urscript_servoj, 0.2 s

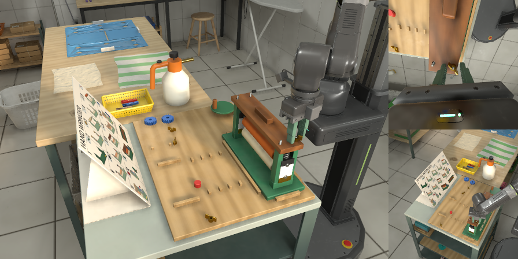R joints -50 28 93 0 60 123, 396 295 206, 0 0 -100, -96 -29 0, 32. Torso joints 529. Base. Camera 873 911 741, -24 -79 -57, -95 30 -2
servoj([-0.8671, 0.4811, 1.6162, 0.0003, 1.0427, 2.1481])
rq_move(181)
set_torso([0.529])
set_base([0.000, 0.000, 0.0000])

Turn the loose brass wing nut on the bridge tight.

servoj([-0.8685, 0.4812, 1.6146, -0.0001, 1.0455, 2.1441])
rq_move(255)
